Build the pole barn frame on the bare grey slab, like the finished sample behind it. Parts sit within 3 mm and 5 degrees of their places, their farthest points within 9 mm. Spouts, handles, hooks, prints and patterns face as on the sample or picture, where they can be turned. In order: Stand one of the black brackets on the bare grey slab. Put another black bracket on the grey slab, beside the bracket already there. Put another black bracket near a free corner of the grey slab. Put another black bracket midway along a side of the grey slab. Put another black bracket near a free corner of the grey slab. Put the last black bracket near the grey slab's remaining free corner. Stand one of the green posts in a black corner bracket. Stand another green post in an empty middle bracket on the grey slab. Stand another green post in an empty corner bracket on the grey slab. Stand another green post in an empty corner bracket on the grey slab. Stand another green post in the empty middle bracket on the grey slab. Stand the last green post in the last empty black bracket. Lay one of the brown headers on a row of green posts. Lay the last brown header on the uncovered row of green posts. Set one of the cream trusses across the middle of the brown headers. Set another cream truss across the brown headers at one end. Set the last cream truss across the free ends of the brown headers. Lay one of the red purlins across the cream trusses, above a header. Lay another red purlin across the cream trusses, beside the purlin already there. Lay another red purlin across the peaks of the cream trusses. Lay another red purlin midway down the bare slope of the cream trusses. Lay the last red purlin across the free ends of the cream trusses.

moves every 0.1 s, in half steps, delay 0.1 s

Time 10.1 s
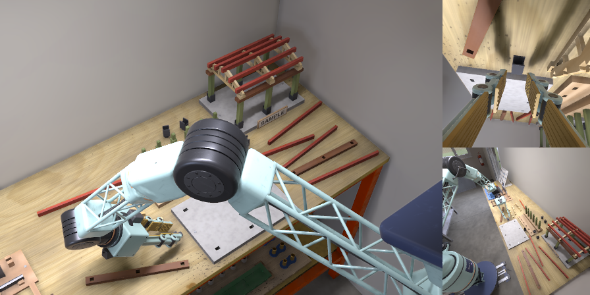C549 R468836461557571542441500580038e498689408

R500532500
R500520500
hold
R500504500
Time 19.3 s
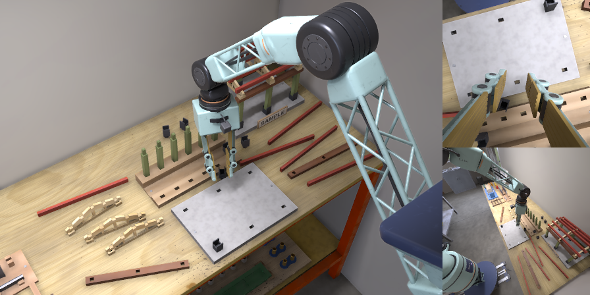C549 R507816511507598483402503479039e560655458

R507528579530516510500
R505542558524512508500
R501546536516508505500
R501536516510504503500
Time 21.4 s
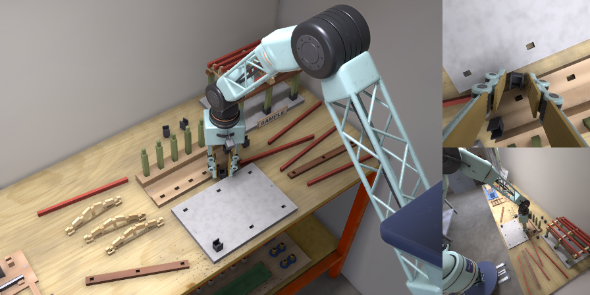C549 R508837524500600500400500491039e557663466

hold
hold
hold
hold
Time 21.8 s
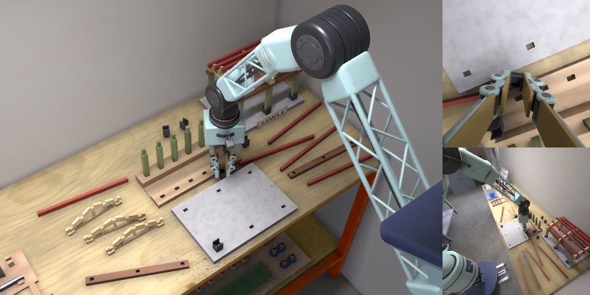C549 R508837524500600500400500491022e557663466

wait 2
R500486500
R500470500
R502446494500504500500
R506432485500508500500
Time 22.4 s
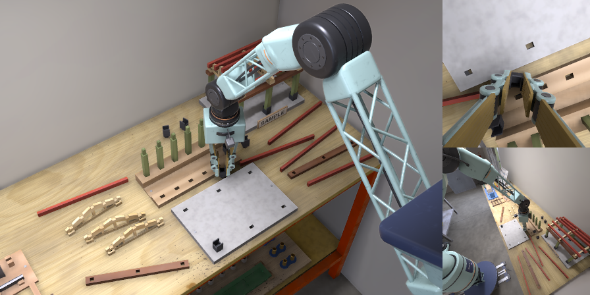C549 R508833524500600500400500491021e559659463

R513436468500518500500
R522452452498528499500
R527472443498534499500
R529482440498534499500
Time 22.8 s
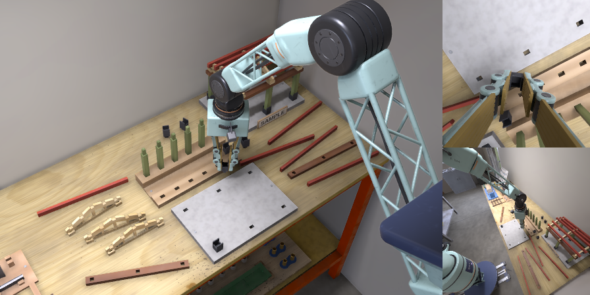C549 R511821517500600501400499507021e565649453

R530492438497536500500
R530496438496536499500
R527500438497536498500
R529500437497536498500
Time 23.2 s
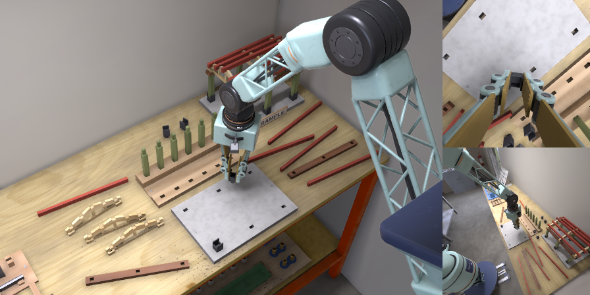C549 R518819504499600501405499532021e569643446

R529500437497536498500
R530498438497536500500
R527500438497536500500
R527504438496536499500
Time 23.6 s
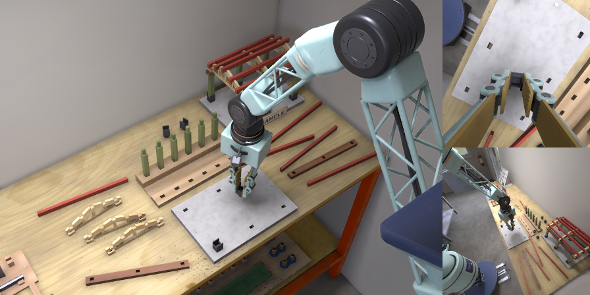C549 R524820490499600501418499557021e572638439

R527512438497536498500
R527524443497534498500
R522534452498528499500
R516544467497520500500
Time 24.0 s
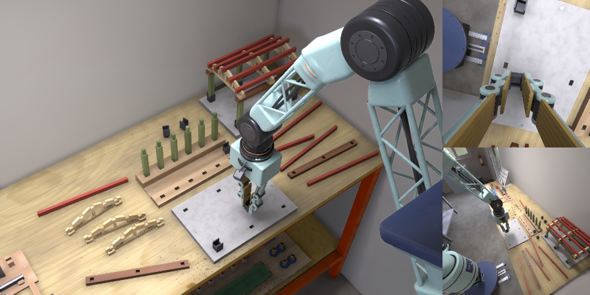C549 R529823478500600501435499576021e572637435

R509540481497510500500
R503526492498504499500
R501512498
hold
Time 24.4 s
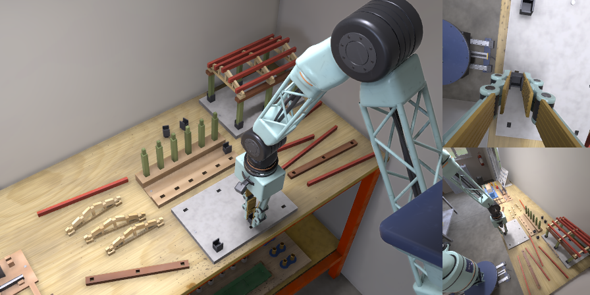C549 R531830474500600499440500580021e568640438

hold
hold
R498504499
R496508499
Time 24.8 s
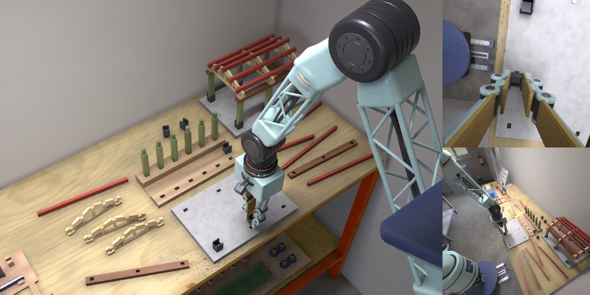C549 R531831474500600500440500580021e568640438

R496508499
R497504500
R500506500
R500510500
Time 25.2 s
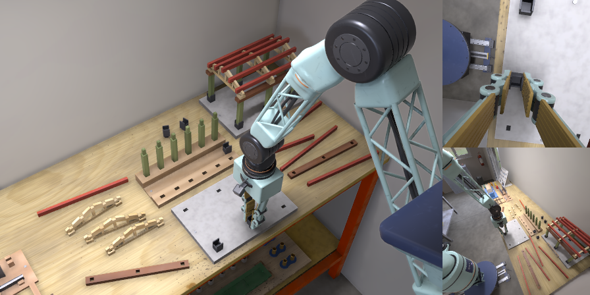C549 R530832474500600500440500580021e566641439

R500516500
R500520500
R500520500
R500510500
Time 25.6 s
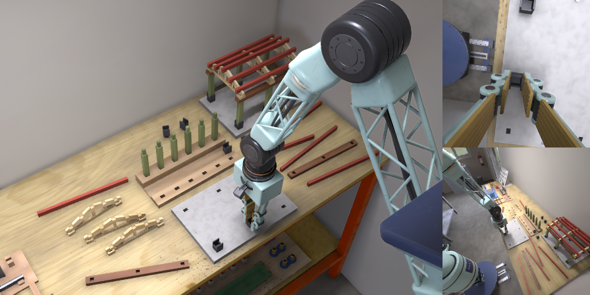C549 R530836474500600500440500580021e564643441

R499506502
hold
hold
R500506500500500500514
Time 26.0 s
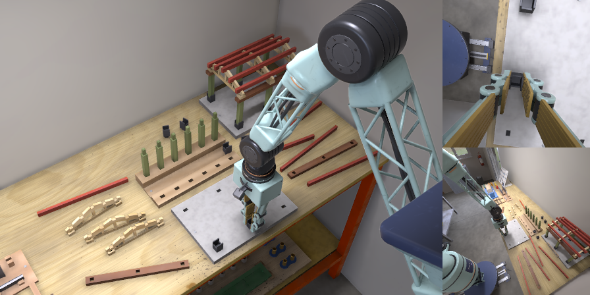C549 R530836474500600499440501580021e564643442

hold
hold
hold
hold
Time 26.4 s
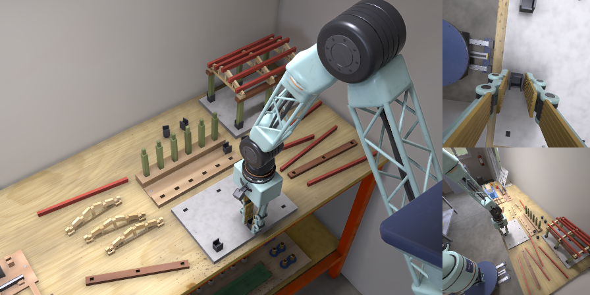C549 R530837474500600499440501580036e564644442

hold
R500492500
R500478500
R499458502
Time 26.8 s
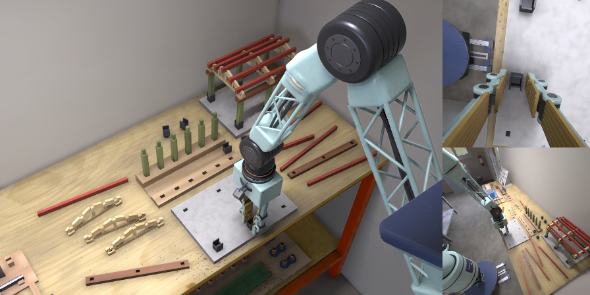C549 R530835474500600499440501580036e565643441

R499442504
R500436520500502500503
R499436546500504500500
R498448575500506500500
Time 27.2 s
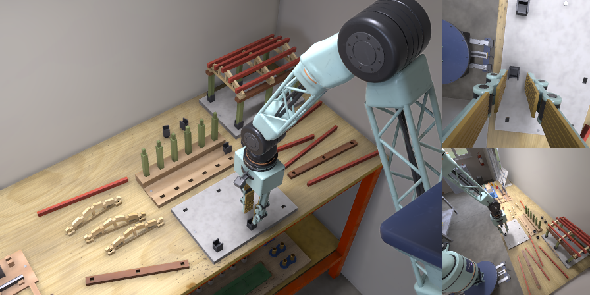C549 R530822479499600500441500581039e573636435

R498464598498510499500
R499482610498510499500
R497494616501510498500
R497498616503510500500
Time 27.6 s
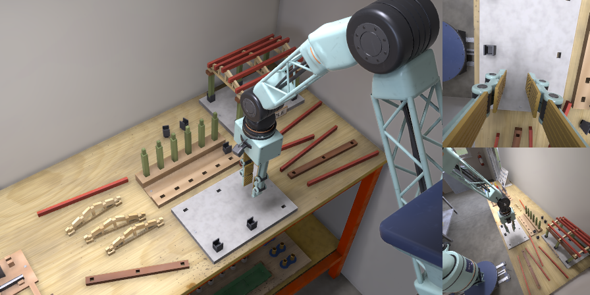C549 R530816500500600498447501585039e576639444

R497500616503512500500
R497500616504512501500
R497498616504510501500
R498500615506510499500
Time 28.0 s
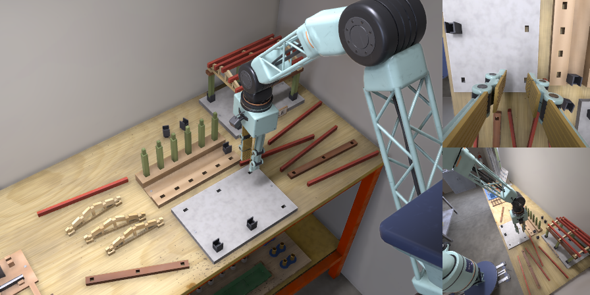C549 R529816524500600498454502589039e576647458

R497502616506510499500
R497508614504510501500
R498516615504510501500
R499530600504510501500
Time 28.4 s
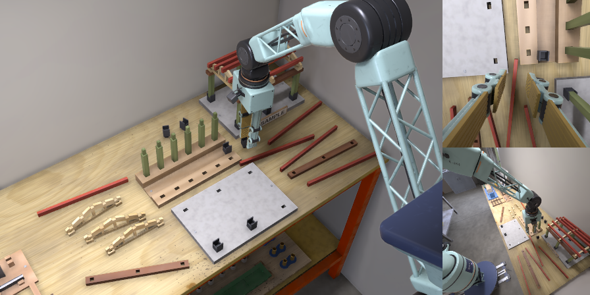C549 R529817548500600498460502592039e575657471

R498544575504508501500
R499548546
R501540523
R500524507
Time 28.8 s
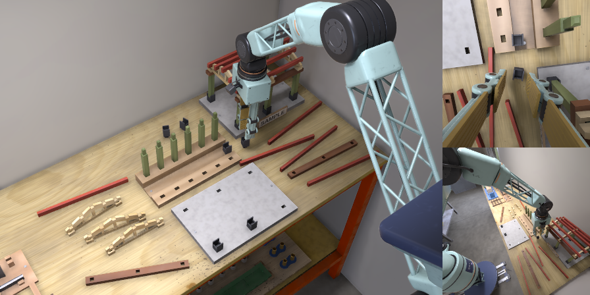C549 R528825559500600498464502593039e573666481

R500510500
hold
hold
hold
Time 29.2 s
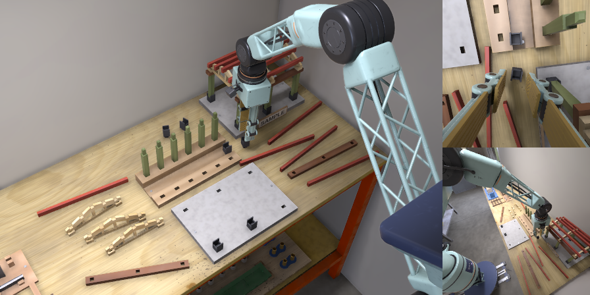C549 R528826559500600500463500593039e573666480

R500514500
R497528500
R497542500
R498546499
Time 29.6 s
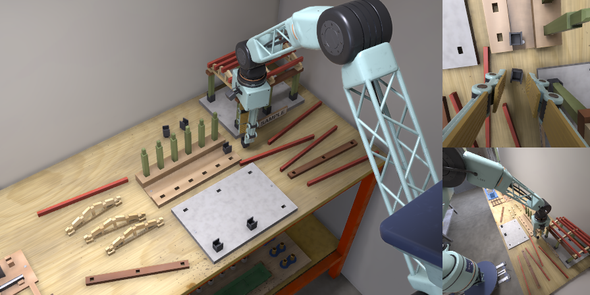C549 R528831559500600499463500593039e572668482

R500538500
R500524500
R500508500
hold
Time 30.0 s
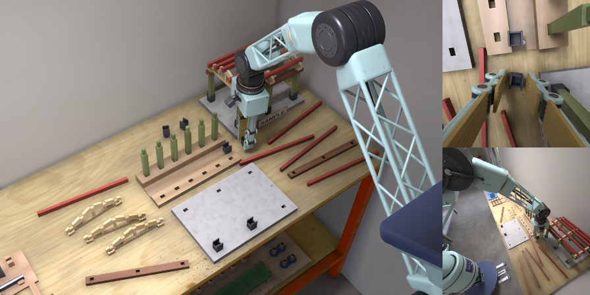C549 R528837559500600500463500593039e570671485

hold
R500500500500500500461
hold
hold
hold
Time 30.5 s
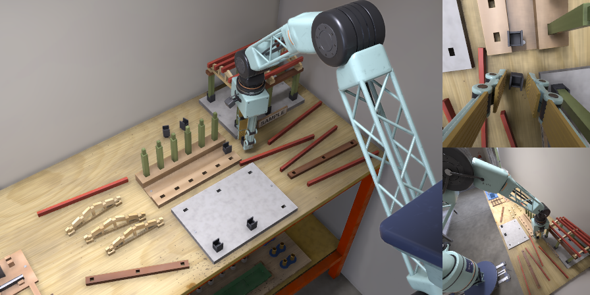C549 R528837559500600500463500593027e570671485

hold
hold
hold
hold
R500486500
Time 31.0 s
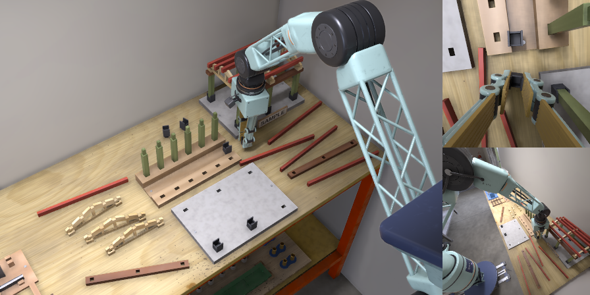C549 R528837559500600500463500593021e570671485

R500470497
R502450484500496500500
R503440468500492500500
R509448437500486500500
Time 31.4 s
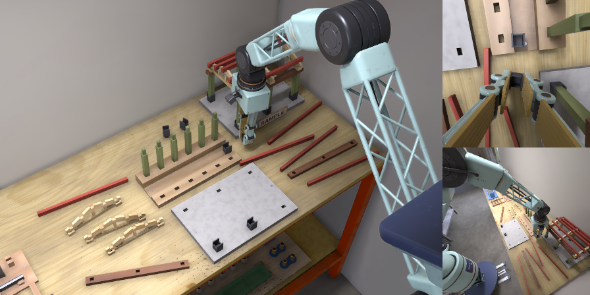C549 R528828556499600500461500592021e572665479

R511466414498480499500
R511488399498476499500
R511502399497476498500
R509518415496480499500
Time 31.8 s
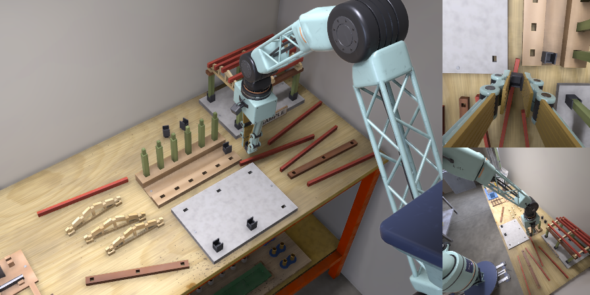C549 R531824536499600502447498585021e574653466

R507528439496484499500
R503530465
R501524486496496499500
R500514497
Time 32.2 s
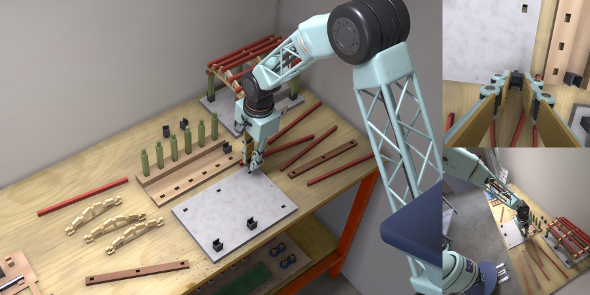C549 R531830527499600500440499580021e573653465

hold
hold
hold
R500506500
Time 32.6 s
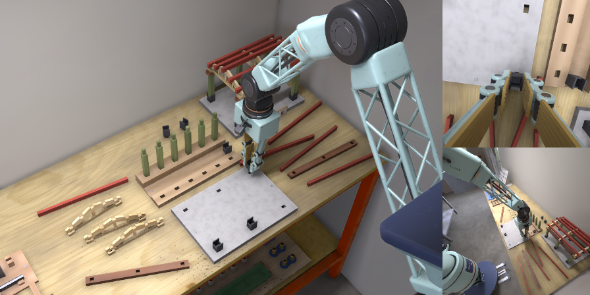C549 R531830527499600499440500580021e573654466

R497512500
R497516500
R498512499
R500514500
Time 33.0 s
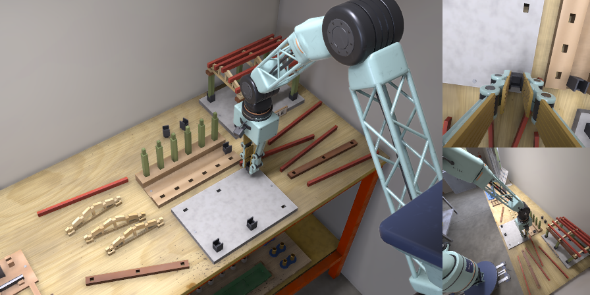C549 R531833527499600499440500580022e571655467

R500520500
R500518500
R500510500
R500506500
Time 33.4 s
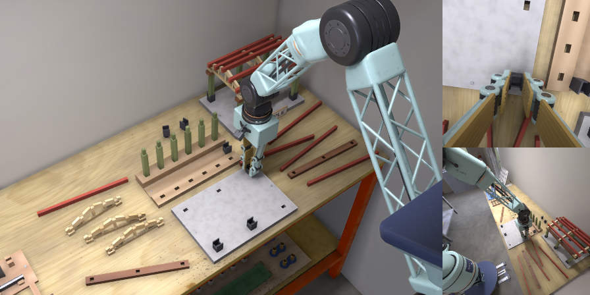C549 R531836527499600500440500580021e570657469

hold
R500506500
hold
R500506500500500500514
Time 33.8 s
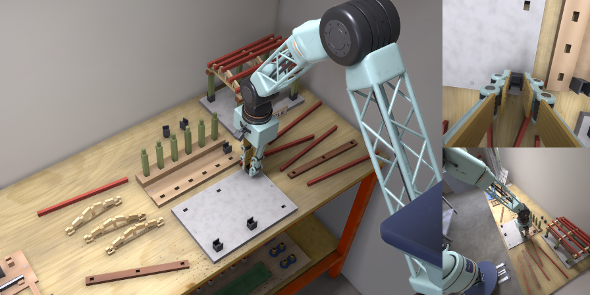C549 R531836527499600500440500580021e570657468

hold
hold
R500506500
hold
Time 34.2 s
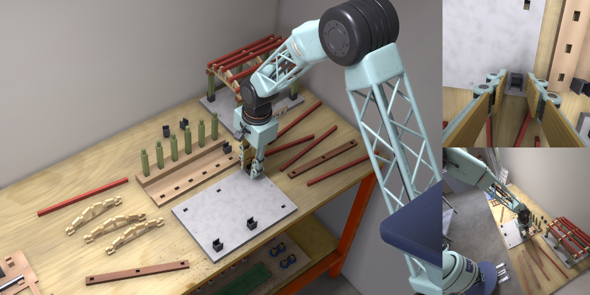C549 R531837527499600500440500580036e570657469

hold
R500498500
R500484500
R500468500
R499450502
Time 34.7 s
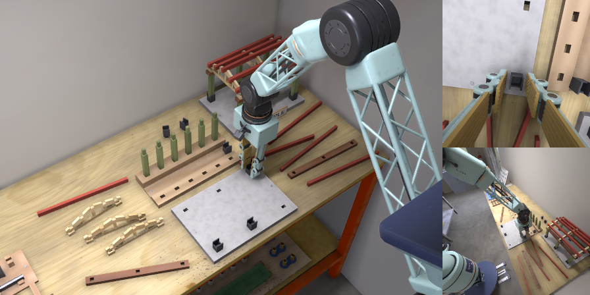C549 R531834527499600500440500580036e571655467

R494442508500502500497
R476444530498504499500
R457454553498506499500
R440472573498506499500
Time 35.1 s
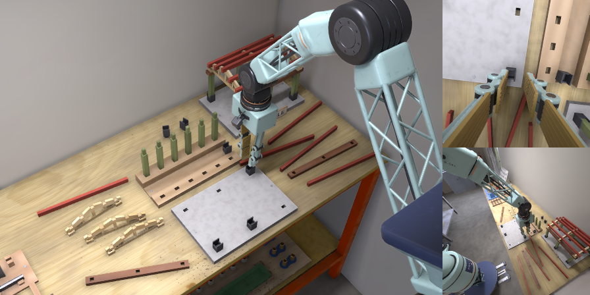C549 R526822533499600500442500582033e573653465

R434484581500508500500
R439504574500508500500
R452518559503506500500
R470526538504504501500
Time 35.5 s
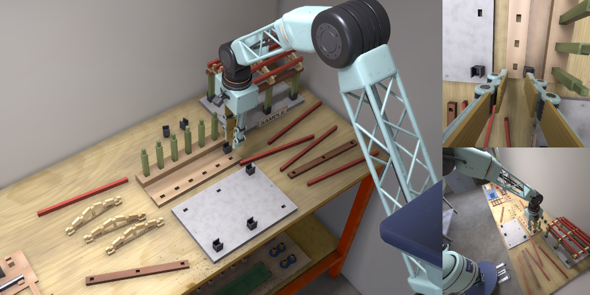C549 R515821548501600498446502584033e566663473

R485526517
R495516504
hold
hold
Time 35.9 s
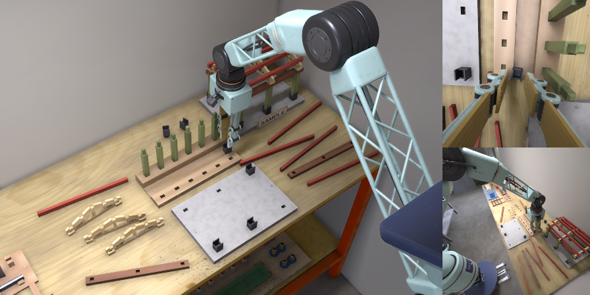C549 R513825550501600499447501585033e564666475

hold
R497514500
R497528500500502500500
R498542499
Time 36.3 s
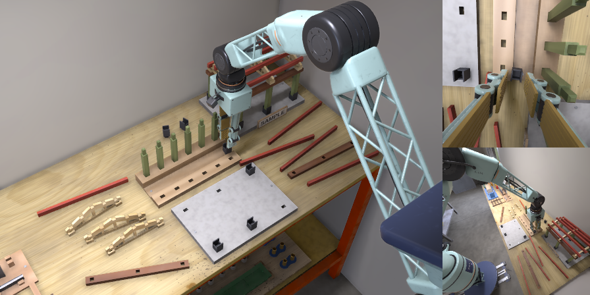C549 R512828550500600500448500585033e563667475

R500544500
R500536500
R500524500
R500508500
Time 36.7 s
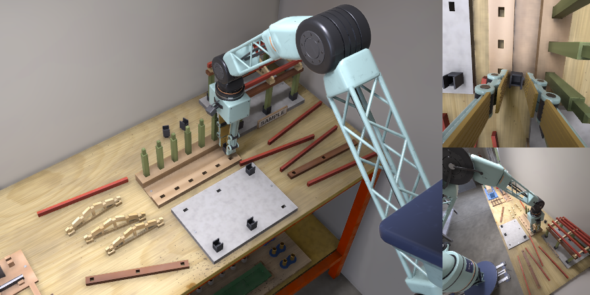C549 R512835550501600500448501585033e561671478

hold
R500502500
R500500500500500500467
hold
hold
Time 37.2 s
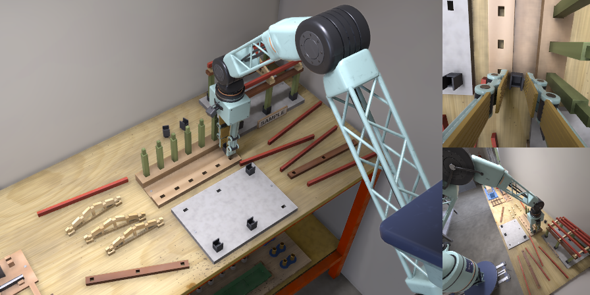C549 R512835550500600500448500585032e561671478

hold
hold
hold
hold
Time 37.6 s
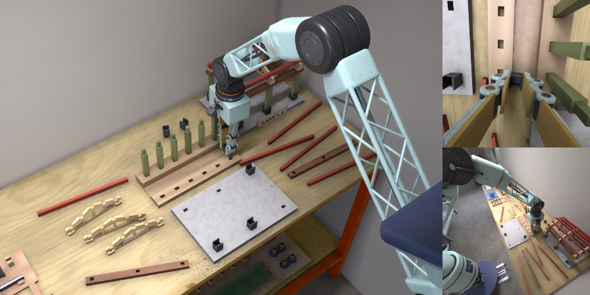C549 R512835550500600500448500585021e561671478

hold
R500486500
R500470497
R498448489
R496438475
R493446445500496500500
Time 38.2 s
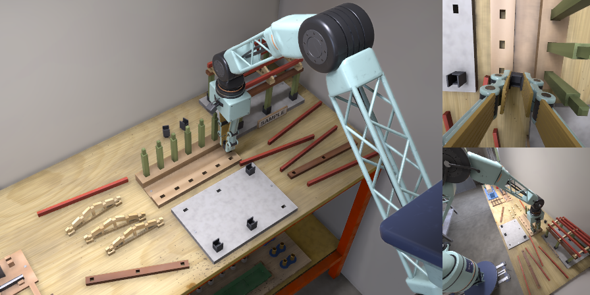C549 R512828548500600500448500585021e563665474

R488462417500494500500
R484486399498494499500
R483500394497492498500
R483512394496492499500
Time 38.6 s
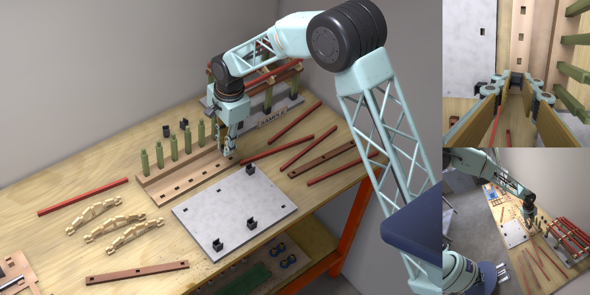C549 R509822531500600502445498583021e563655461

R485516398496494499500
R487524416496496499500
R490534439496496499500
R496532465
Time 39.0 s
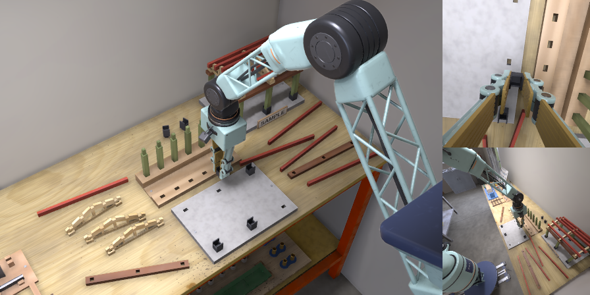C549 R506826511500600502441499581021e559653453

R499526484
R500514497
hold
hold
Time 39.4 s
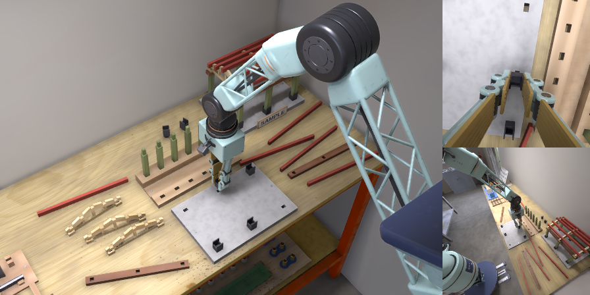C549 R506831508500600500441500580021e557654454

hold
hold
R498504499
R496508499
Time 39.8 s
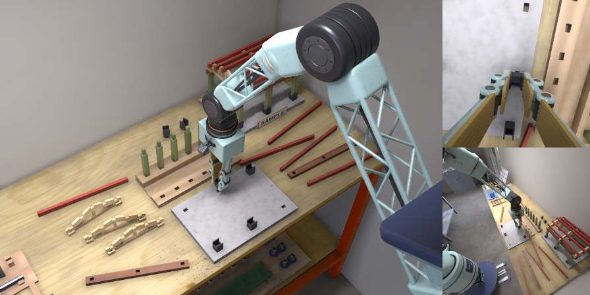C549 R506831508500600500441500580021e557654454

R497508500
R499506502
R500506500
R500510500
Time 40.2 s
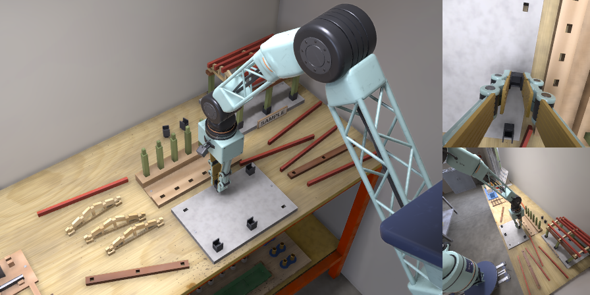C549 R505832508500600500441500580021e556656455

R500514500
R500518500
R500518500
R500512500
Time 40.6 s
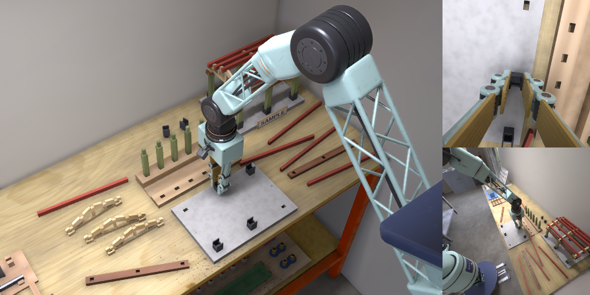C549 R505836508500600500441500580022e555657457

R500506500
hold
hold
R500506500500498500514
